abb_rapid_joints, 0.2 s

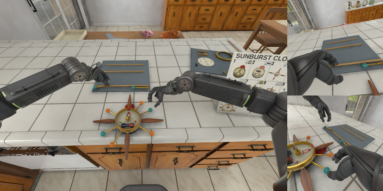R joints 73 45 -88 101 89 -43 29, 497 -53 66, -35 36 -87, 83 54 -11, 31, tips 13 17 104, 19 61 105, 5 61 105, -8 34 55, -18 33 50. L joints 70 53 -75 100 57 -56 80, 601 182 115, 6 -48 -87, -95 -30 10, 32, tips 13 -17 105, 20 -61 105, 5 -62 105, -8 -34 55, -18 -33 50. Torso joints 798. Base. Head -1 49. Camera 132 -1 544, 65 -1 -76, -1 -100 0
T_ROB_R: MoveAbsJ [73.2,44.6,-88.0,100.9,88.6,-43.2,29.3], vmax, fine, tool0;
T_ROB_R: g_MoveTo 31.5;
T_ROB_R: Set_thumb [12.7,17.1,104.4];
T_ROB_R: Set_index [19.5,61.0,104.8];
T_ROB_R: Set_middle [5.1,61.3,105.3];
T_ROB_R: Set_ring [-8.1,33.8,55.2];
T_ROB_R: Set_little [-18.0,32.7,49.8];
T_ROB_L: MoveAbsJ [70.1,52.7,-74.6,100.2,57.0,-56.0,80.3], vmax, fine, tool0;
T_ROB_L: g_MoveTo 32.2;
T_ROB_L: Set_thumb [12.8,-16.9,104.7];
T_ROB_L: Set_index [20.2,-61.5,105.2];
T_ROB_L: Set_middle [5.5,-61.8,105.2];
T_ROB_L: Set_ring [-8.4,-33.8,55.0];
T_ROB_L: Set_little [-18.3,-32.6,49.7];
Set_torso [797.6];
Set_base [0.0,0.0,0.0];
Set_head [-0.8,49.0];

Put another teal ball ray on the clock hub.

T_ROB_R: MoveAbsJ [73.7,44.8,-87.5,100.6,89.8,-44.1,28.5], vmax, fine, tool0;
T_ROB_R: g_MoveTo 31.3;
T_ROB_R: Set_thumb [12.4,16.7,104.4];
T_ROB_R: Set_index [19.5,60.7,104.7];
T_ROB_R: Set_middle [5.1,60.8,105.2];
T_ROB_R: Set_ring [-8.1,33.6,55.3];
T_ROB_R: Set_little [-17.5,32.9,49.2];
T_ROB_L: g_MoveTo 31.9;
T_ROB_L: Set_thumb [12.1,-16.1,104.8];
T_ROB_L: Set_index [20.1,-61.0,105.1];
T_ROB_L: Set_middle [5.5,-62.0,105.2];
T_ROB_L: Set_ring [-8.4,-33.8,55.1];
T_ROB_L: Set_little [-18.1,-32.6,49.7];
